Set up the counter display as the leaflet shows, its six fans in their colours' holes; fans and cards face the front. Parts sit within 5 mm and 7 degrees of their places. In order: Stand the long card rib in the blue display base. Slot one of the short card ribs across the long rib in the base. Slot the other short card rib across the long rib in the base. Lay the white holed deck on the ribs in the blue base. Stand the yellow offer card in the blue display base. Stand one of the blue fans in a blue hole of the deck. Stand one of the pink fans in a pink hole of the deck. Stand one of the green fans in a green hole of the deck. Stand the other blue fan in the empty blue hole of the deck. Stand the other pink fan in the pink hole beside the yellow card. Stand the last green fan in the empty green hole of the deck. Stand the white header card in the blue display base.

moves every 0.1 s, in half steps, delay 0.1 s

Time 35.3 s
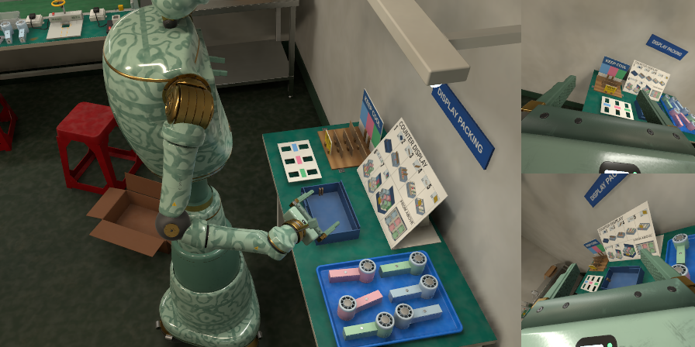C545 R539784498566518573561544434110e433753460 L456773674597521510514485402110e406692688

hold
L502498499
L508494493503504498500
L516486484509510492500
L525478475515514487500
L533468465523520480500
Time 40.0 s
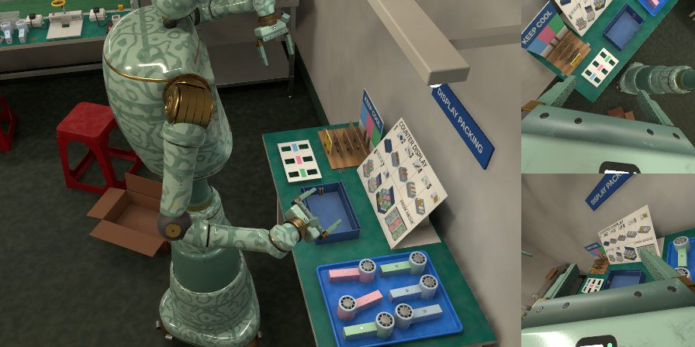C545 R541781498568515572560545434110e434753460 L509751649525591466421500439110e427720682

R550448515520510495500e529504495
R558438518525512495500e536502494
R563430517528516496500e540502494
R564426519530516499500e543500492
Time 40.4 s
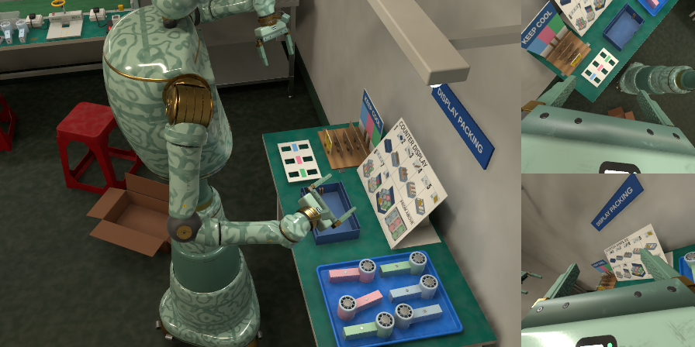C545 R553769502574501567556553437110e441753459 L509751649525591466421500439110e427720682

R565426518534516504500e548498491
R567428517538518511500e553496493
R566436520539516517500e557492491
R561446523539514524500e560488489
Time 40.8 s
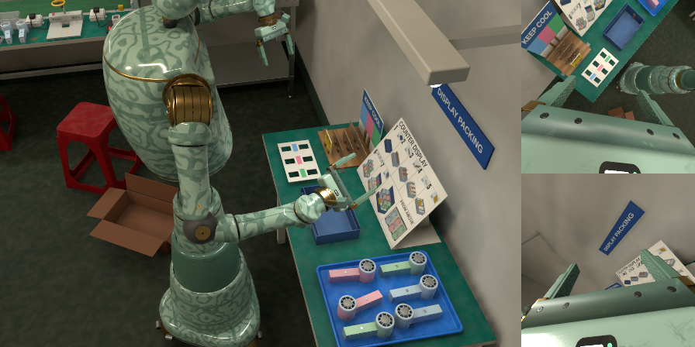C545 R568753506583489555545572447110e452753457 L509751649525591466421500439110e427720682

R553462525537514532500e559486487
R547476531535510538500e561482486
R538494534529508543500
R525512536521506550500
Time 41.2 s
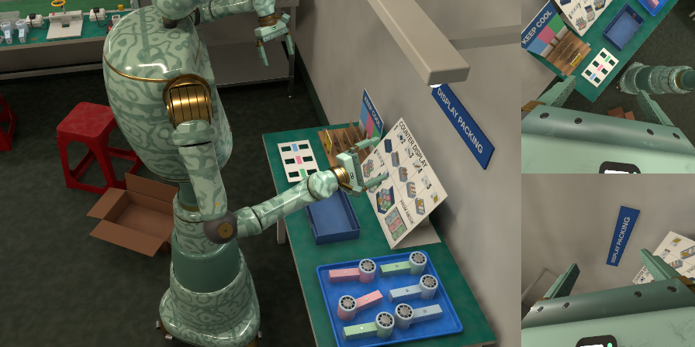C545 R580746512589497545520592466110e465750454 L509751649525591466421500439110e427720682

R513526527512506553500e555468483
R502538512498506554500e546468483
R494544494486506552500e542464481
R484542477476502548500e536464478
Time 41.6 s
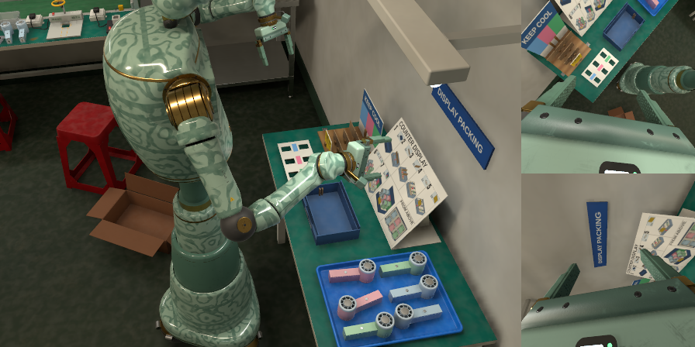C545 R583753517586530540481594471110e477744451 L509751649525591466421500439110e427720682

R475538468470498544500e529466479
R466532469469496543500e527468483
R460526470469492538500e523470484
R457520469470488536500e519472485
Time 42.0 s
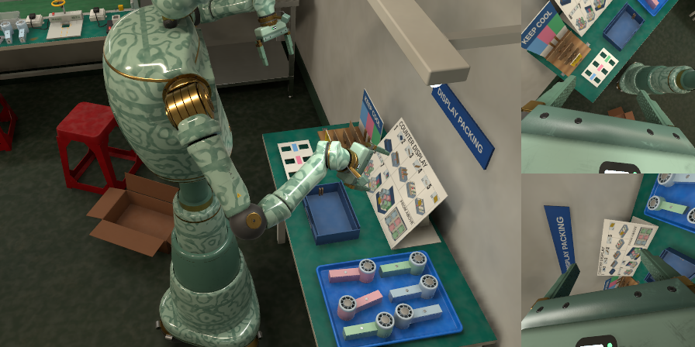C545 R577761510570564530453574452110e484736447 L509751649525591466421500439110e427720682

R456514470472486532500e517474486
R456508472475484528500e514476488
R463504475479484523500e513480490
R468500479481486520500e512482493
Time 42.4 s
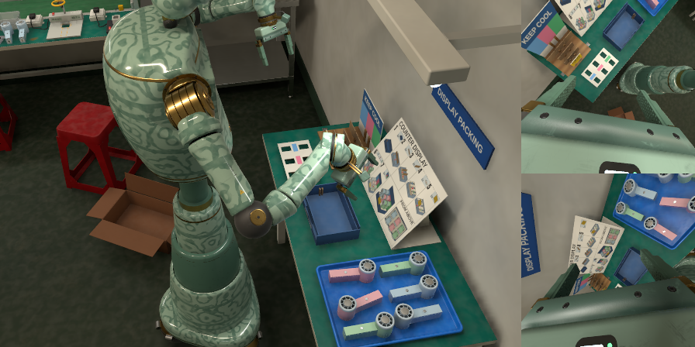C545 R567763504550584522446550433110e487730443 L509751649525591466421500439110e427720682

R474498482486490515500e509488495
R480498486490492510500e505490497
R488500491493494508500e503494498
hold
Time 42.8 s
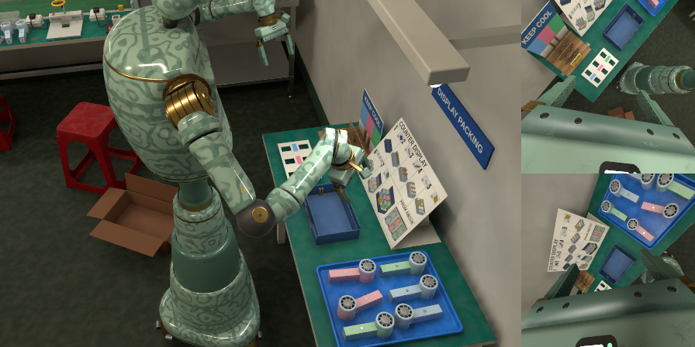C545 R562763500540590516447538424110e489727442 L509751649525591466421500439110e427720682

hold
R500498500
hold
hold
hold
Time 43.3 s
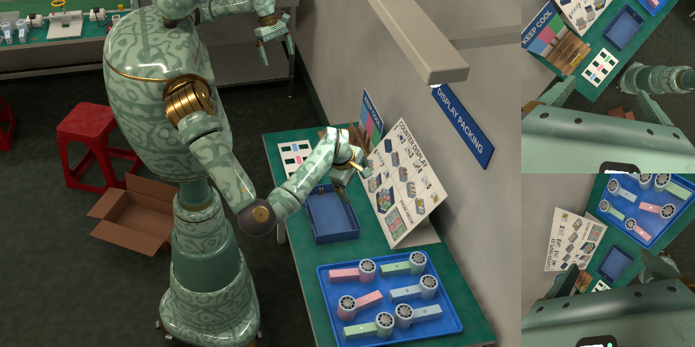C545 R562763500539591516447536424110e489727442 L509751649525591466421500439110e427720682

hold
R500504500 L500504500
R500512500e503502494 L500512500e496496509
R498520501e505506488 L499520498e496496514
R500526500e504514491 L499524498e495506512
R500534500e503522494 L500530500e496516509
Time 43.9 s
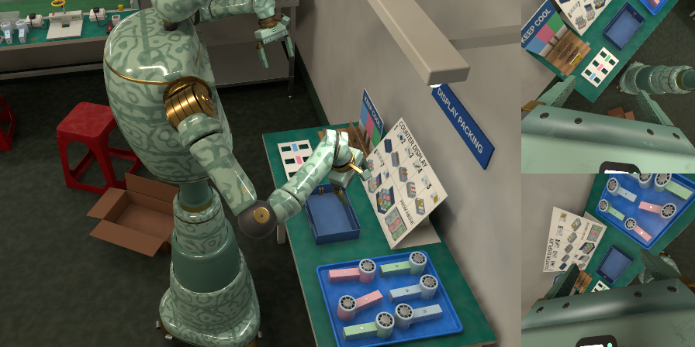C545 R562766500539591516446536424110e490728441 L509754649525591466421499439110e426720683

R499540498e503528494 L500540500e495522507
R499546498e502532495 L500546500e497526506
R498550501e502534495 L500550500e496528505
R498544501e503534496 L500544500e496528505
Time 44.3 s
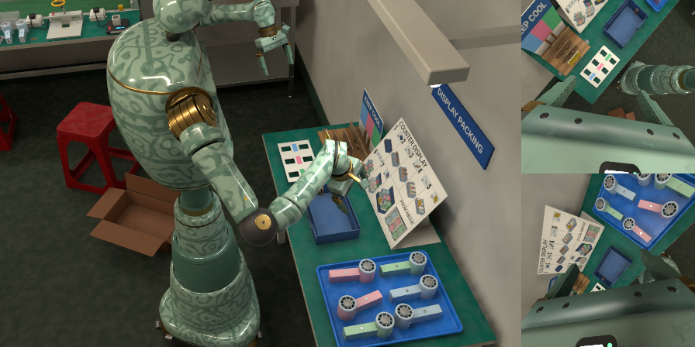C545 R562775500539591516446536424110e491734439 L509763649525591466421499439110e426725685

R500536500e503532496 L500538500e497530504
R500536500e503532496 L500536500e497530504
R500538500e503534496 L498538501e497530504
R500536500e503534496 L498538501e498530505
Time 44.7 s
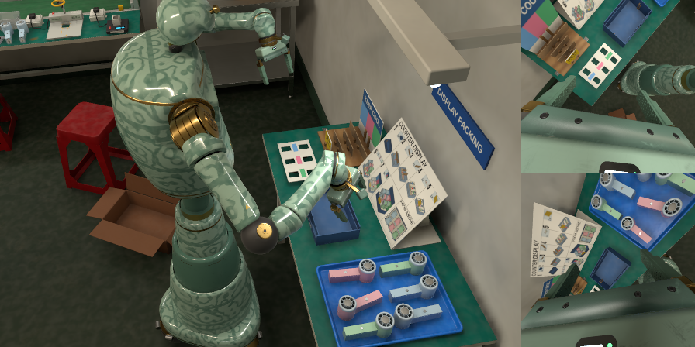C545 R562785500539591516446536424110e491741439 L509772649525591466421500439110e426731686

R498540501e503534496 L499540498e500532504
R498540501e503534496 L500538500e500532504
R499540498e503536496 L500538500e499532503
R499538498e503536496 L500538500e499532503
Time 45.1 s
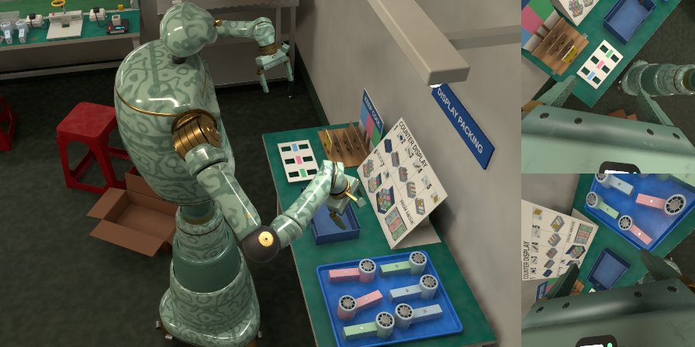C545 R562794500539591516447536424110e492749438 L509781649525591466421500439110e425738687

R500540500e503536498 L499540498e499534503
R500540500e503534498 L499540498e499532503
R500538500e503534496 L500538500e500530504
R500536500e505534497 L501536502e500530504
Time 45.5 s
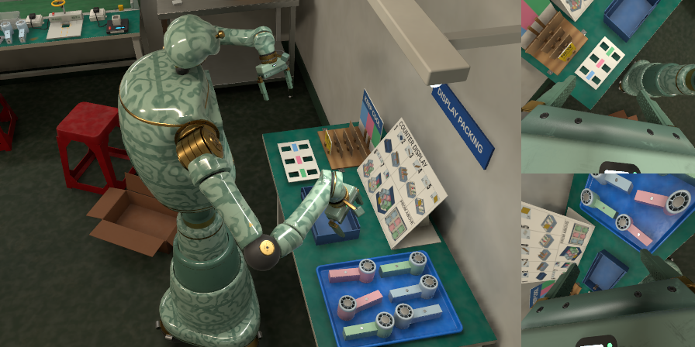C545 R562803500539591516446536424110e492757437 L509790649525591466421499439110e426746687

R500540500e503536498 L500540500e500534504
R498540501e503536496 L499540498e499532503
R497538499e503534496 L497538499e500530504
R499538498e504534495 L498538501e500532504
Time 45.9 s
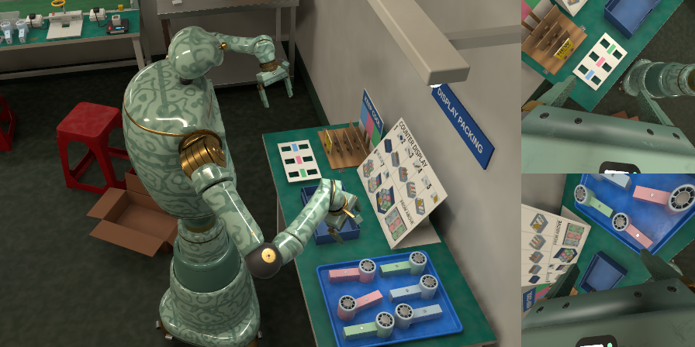C545 R562812500539591516446536424110e493765437 L509799649525591466421499439110e426753688

R500540500e505538497 L500540500e502534503
R500540500e505538497 L500542500e502532503
R500542500e505536497 L500544500e500532504
R500542500e505536497 L500540500e502530503
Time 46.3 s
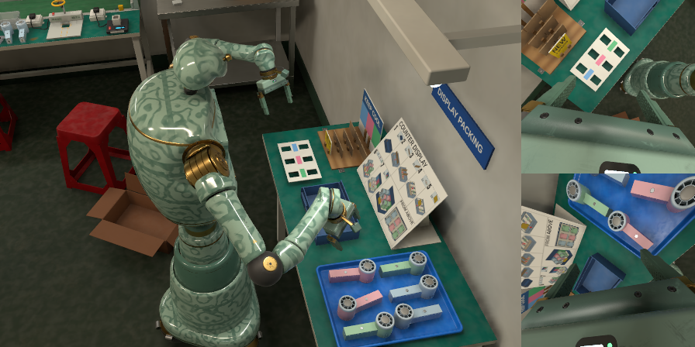C545 R562821500539591516446536424110e494773436 L509808649525591466421500439110e426760689

R500540500e505534497 L500538500e502528503
R499540498e505534497 L499540498e500528504
R499536498e504534495 L497538499e500526504
R498538501e507534496 L500538500e500528504
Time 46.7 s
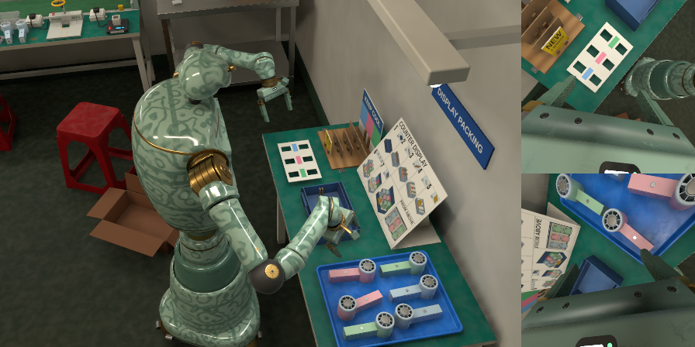C545 R562830500539591516446536424110e495781435 L509817649525591466421500439110e426766690

R500540500e507534496 L500538500e503526505
R500536500e507534496 L500536500e503522505
R500528500e507530496 L500528500e501518506
R499520498e506520494 L498520501e500512504
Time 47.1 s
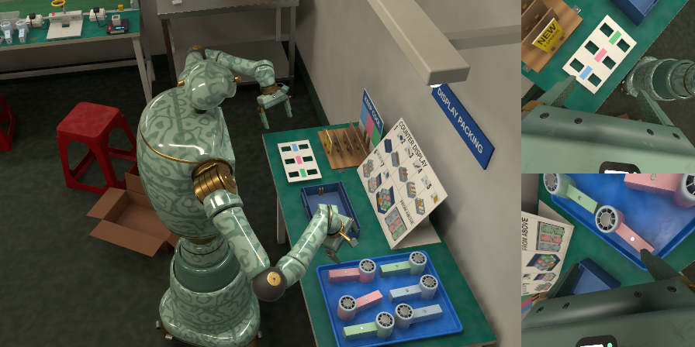C545 R562839500539591516446536424110e496788434 L509826649525591466421499439110e427772691

R499514498e504510495 L499514498
R498506501
hold
hold
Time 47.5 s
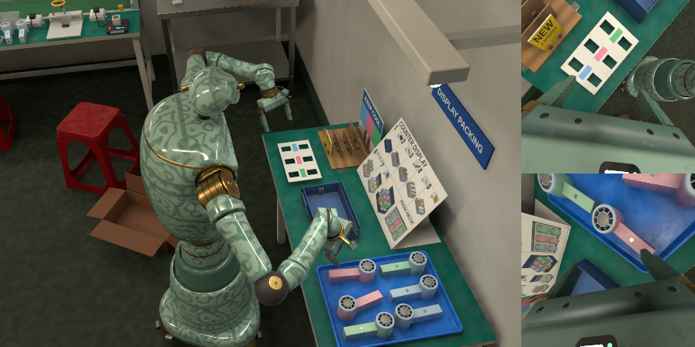C545 R562842500539591516447537424110e497791433 L509829649525591466421500439110e427774692

hold
hold
hold
B501504495
B504514482
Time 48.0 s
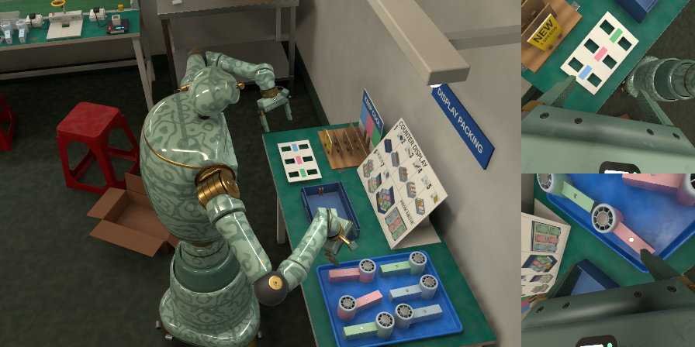C545 R562842500539591516447537424110e497791433 L509829649525591466421500439110e427774692

L499502503 B507527466
B510538452
B513545442
B515550435
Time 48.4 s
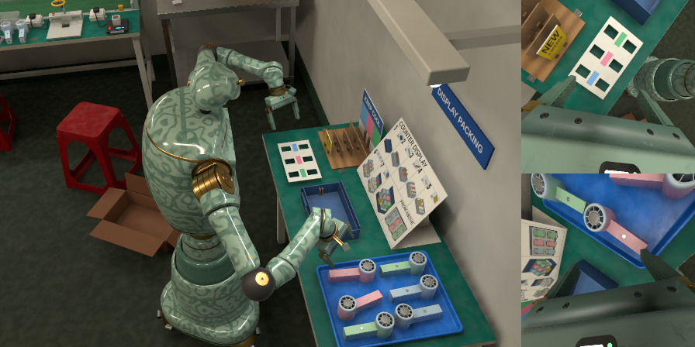C545 R557842499540591512439537429110e486791439 L519829652522591464415500447110e441774703

B516552432
B516551435
B514547440
B511539450
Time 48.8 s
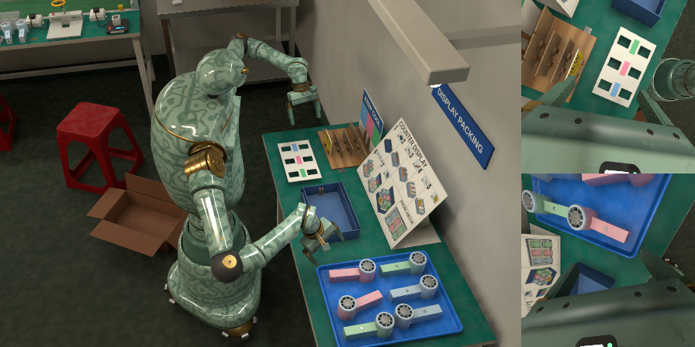C545 R546842498542591504426537443110e465791453 L540829656514591460406500466110e474774721

B508530461
B505517477
hold
hold
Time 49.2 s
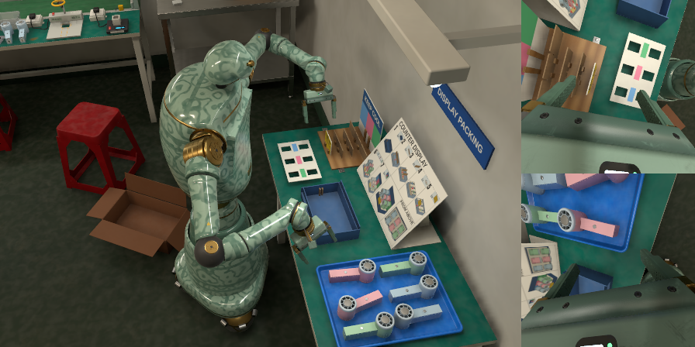C545 R540842499542591499420536452110e453791464 L553830656509591459403499477110e496774729

hold
hold
hold
hold
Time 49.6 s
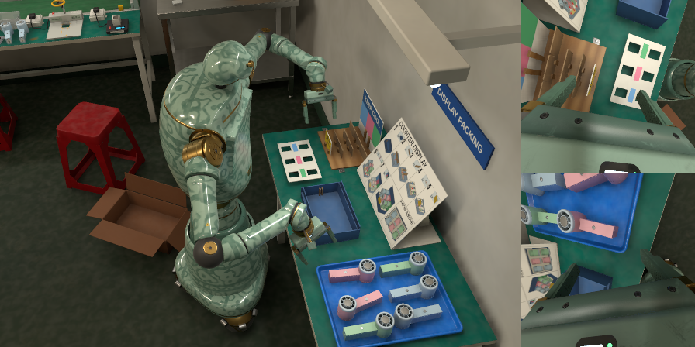C545 R540842499542591499420537453110e453791464 L553829656509591459403500477110e496774729

hold
L513512515492502498486
L530526533484502495462
L544536549476504495500
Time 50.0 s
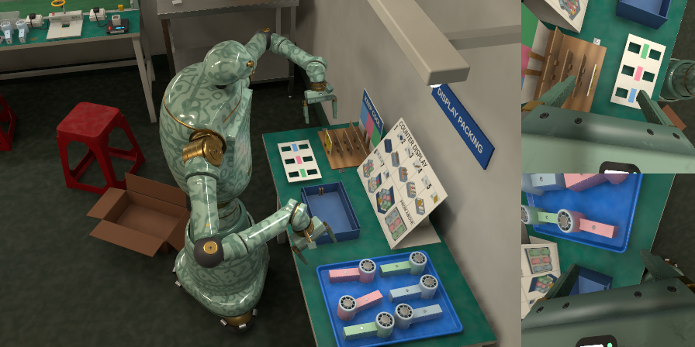C545 R540842498542591499420537453110e453791464 L554830657509590457402499478108e495773729

L551542558471504493471
L557546564468504493500
L561548567470504492478
L558544559473504492500
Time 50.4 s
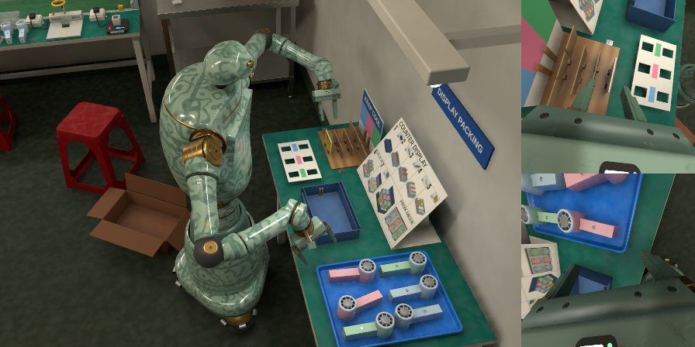C545 R540842499542591499420537453110e453791464 L565840670511578438402499481048e494777729

L557540548478504494500
L558532534486502496500
L556524521492502498500
L551520513
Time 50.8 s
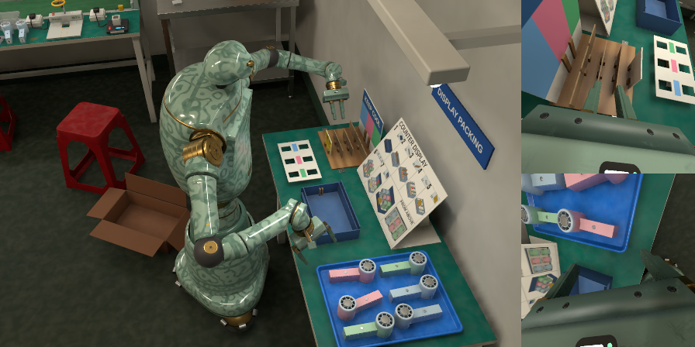C545 R540842499542591499420536452110e453791464 L578849681513566426401500483026e501793721

L543514508500500500500
L524504502
L509500500
hold
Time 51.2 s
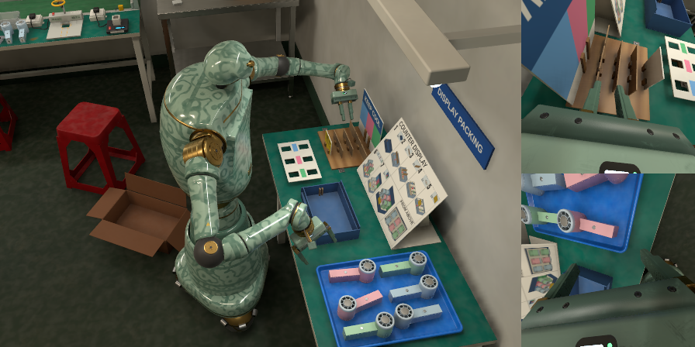C545 R540842499542591499420536452110e453791464 L587852683512564424401500484026e511797713

hold
hold
hold
Le496508497
hold
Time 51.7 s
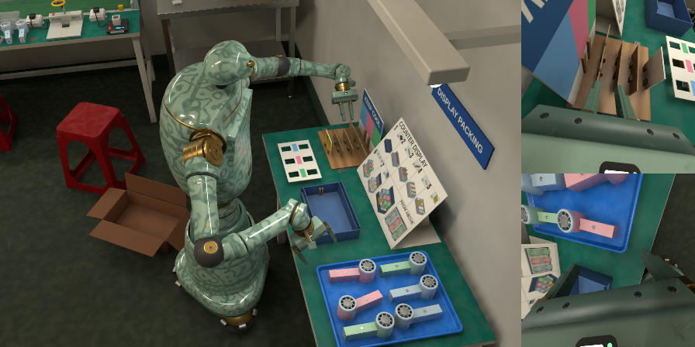C545 R540842499542591499420536453110e453791464 L587852683512564424401500484026e511797713

hold
hold
L512510498
L525522495500500500495
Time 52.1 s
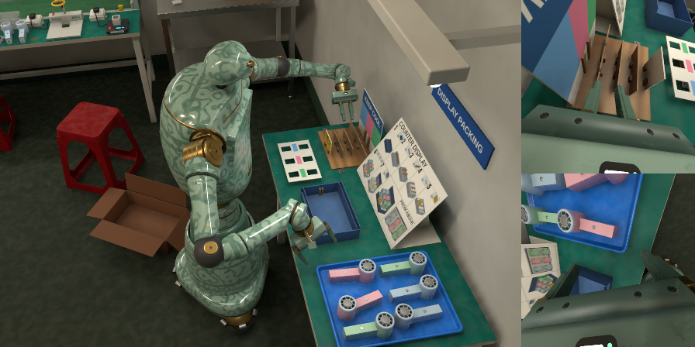C545 R540842499542591499420536452110e453791464 L587852683512564425401500484026e511799713

L526530492
L518534492499500503493
L509532492
L505526493
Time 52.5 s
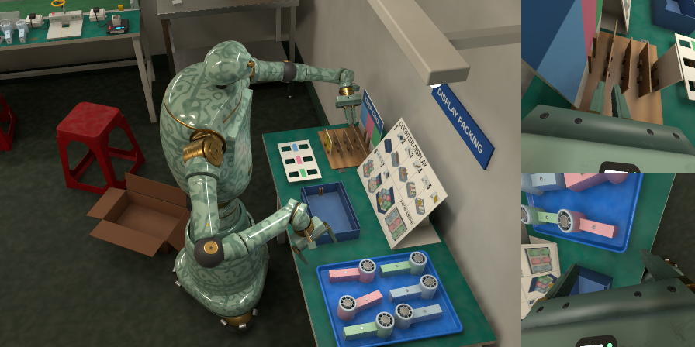C545 R540842499542591499420536452110e454791464 L592859681512564424401499484014e519800704

L502516495502500499500
hold
L498500501
L498500501500500500486
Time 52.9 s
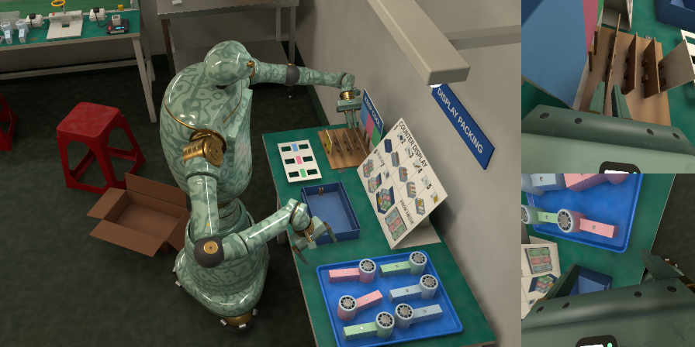C545 R540842499542591499420536452110e453791464 L593862680512564424401499484014e522801701

hold
L500498500
hold
hold
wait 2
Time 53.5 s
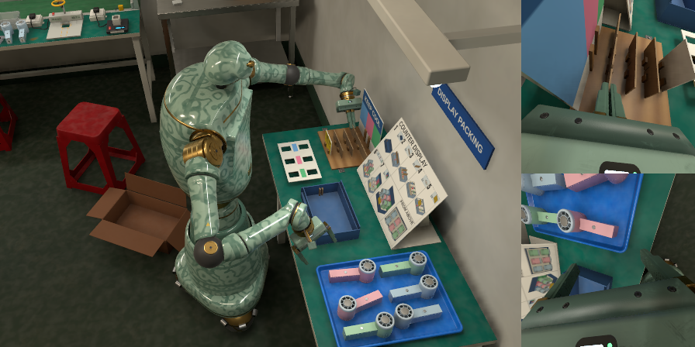C545 R540842499542591499420536452110e453791464 L593862680512564424401499484002e522801701

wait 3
L498470501
L496442500
L486424499
L475418496
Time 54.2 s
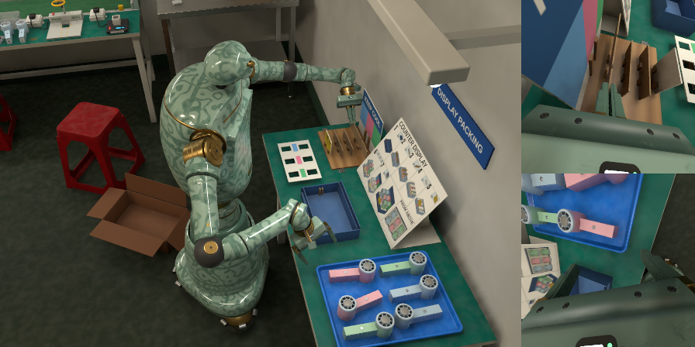C545 R540842499542591499420536452110e454791464 L592854680512565425401499484002e519800706

L449426492
L423438486e414470567
L405458478e409460563
L401478471e420436557
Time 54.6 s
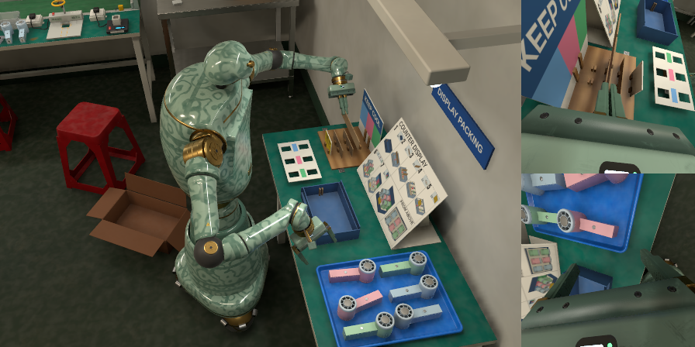C545 R540842499542591499420537452110e454791464 L579839678513565425401500483002e504793720

L417490471498502501500
L436496472
L449500474e474460515
L447500468499502503500e468492509
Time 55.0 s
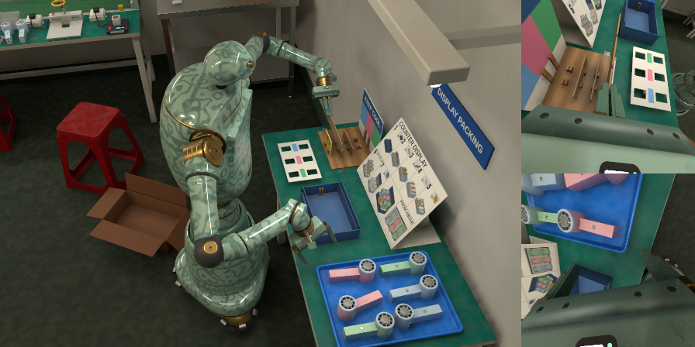C545 R540842499542591499420537453110e453791464 L563837672512565425401499484002e490779730

L444500446e464518505
L448502424498500505500e480514502
L469502416499500507500e515494498
L488502422499500507500e533502493
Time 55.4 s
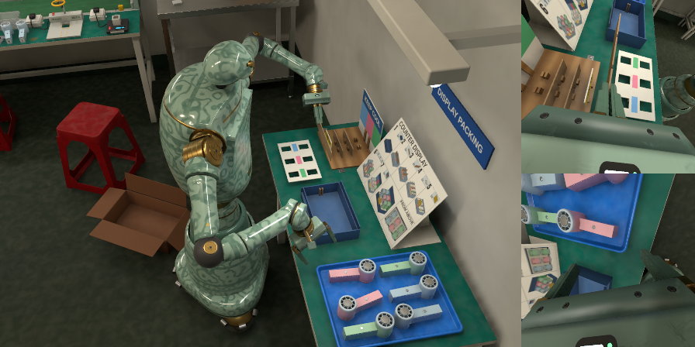C545 R540842499542591499420537453110e453791464 L551838658509565424401496484002e485779731

L498504423499498507500e527546483
L502506409499498507500e527582471
L504504397499500507500
L504504390498500508500
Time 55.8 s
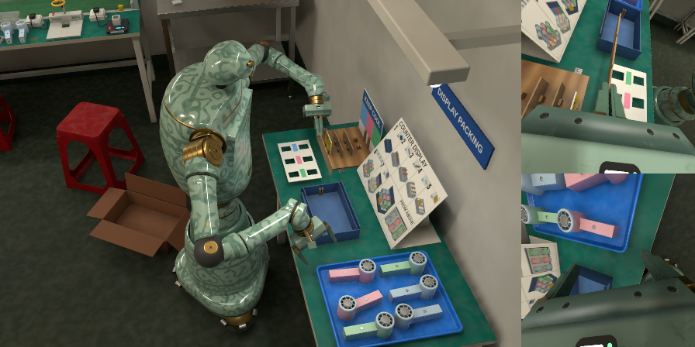C545 R540842499542591499420536452110e454791464 L551839638506565424402490484002e491788727

L504504392499498510500
L504504392500498509500
L503504391499498507500
L502506393498498508500
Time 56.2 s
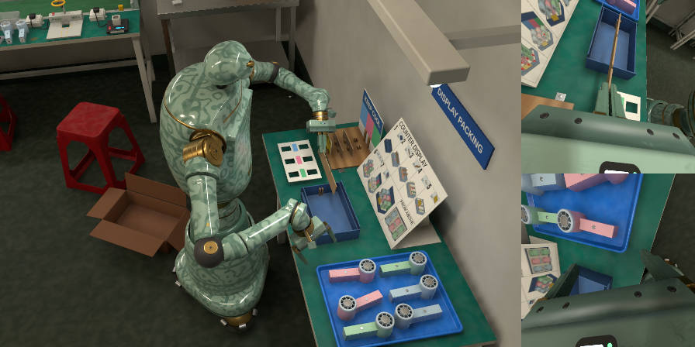C545 R540842499542591499420536452110e454791464 L552840614502565424403484484002e503805713

L503506395499500510500
L504506397500500509500
L502508405499498507500
L501512428498498505500
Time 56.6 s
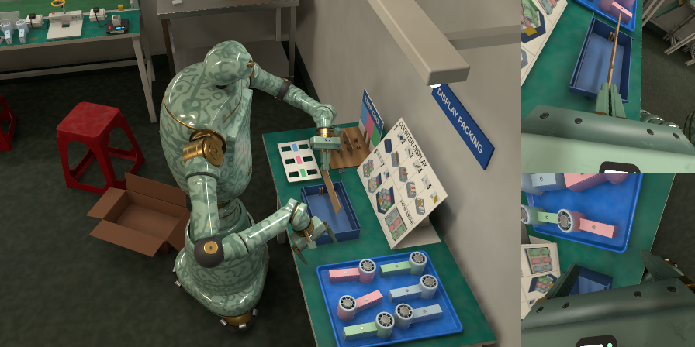C545 R540842499542591499420536453110e454791464 L552841590498564423404477484002e514815695

L499520454500500504500
L501528477
L501526493
L500514500
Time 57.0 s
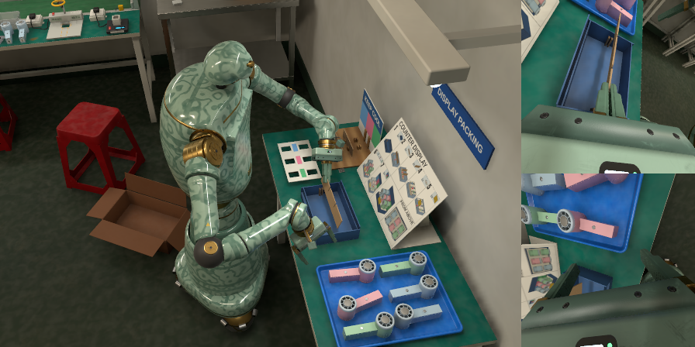C545 R540842499542591499420536452110e454791464 L553846581496564424405474483002e518819684

hold
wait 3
L498500501
L497504499499500503500
L498506497
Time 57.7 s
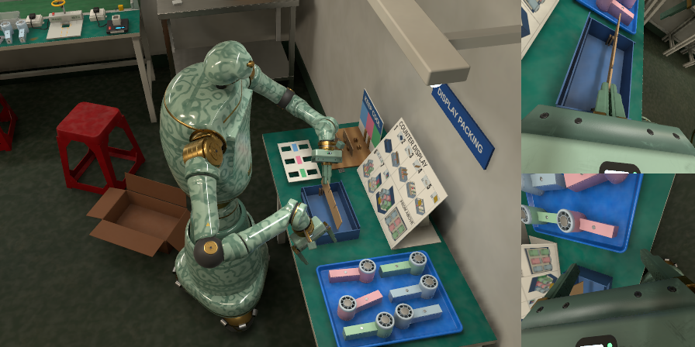C545 R540842499542591499420536453110e453791464 L553847581496564424405474483002e517820684

L499506498
L497506499
L498506501
L499506498
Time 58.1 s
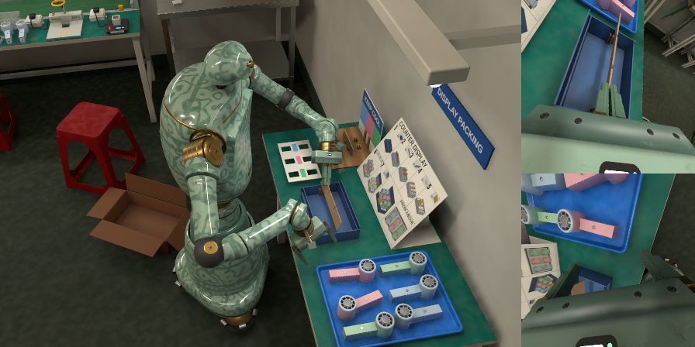C545 R540842499542591499420536453110e453791464 L552849580495564423405473483002e517820684

L501504493
L501502493
L501506497
L500510500497500499500
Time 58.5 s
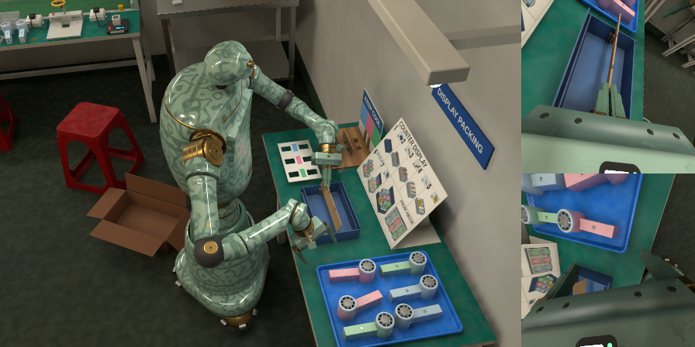C545 R540842499542591499420536453110e453791464 L552850579495564423405473484002e517821683

L499510503
L499508503
L498510501
L498510501
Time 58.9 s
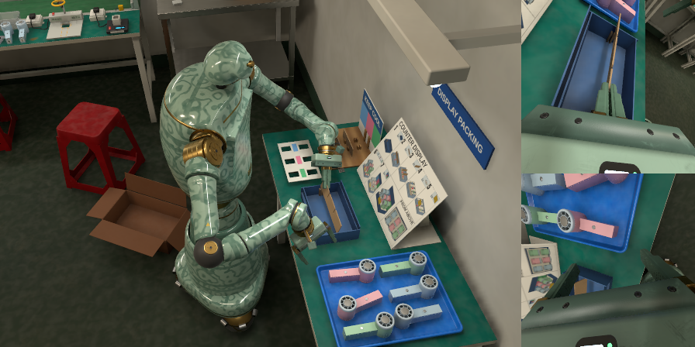C545 R540842499542591499420536452110e453791464 L552852579495563423405473484002e516822683

L500508500
L500508500498498501500
L501506502500498500500
hold
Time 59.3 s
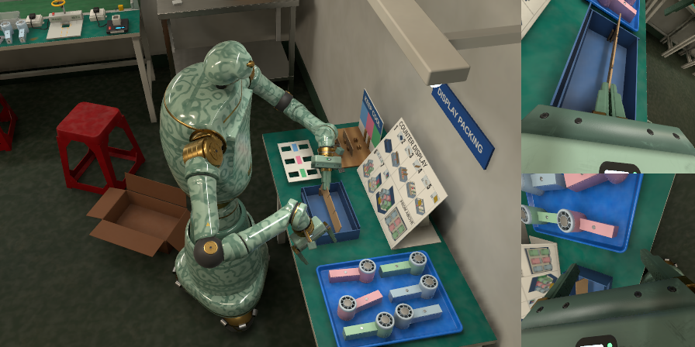C545 R540842499542591499420536452110e453791464 L552854579496562422405473484002e514823683

L503502501
hold
L503502501503500496500
L500500500504500491500
